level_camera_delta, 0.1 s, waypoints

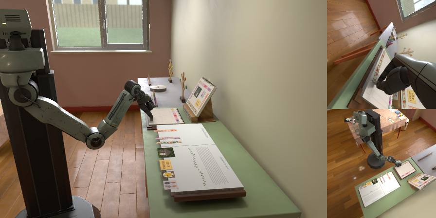R -72 541 1376, 49 87 1, -2 0 100, 0, tips 20 48 148, 22 63 150, 8 54 76, -14 52 67. Base. Camera 559, 0 34 94, 100 -1 0

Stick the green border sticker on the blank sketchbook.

R500502499496500499500t503505499i501496499m500498501r500499501 B500500500
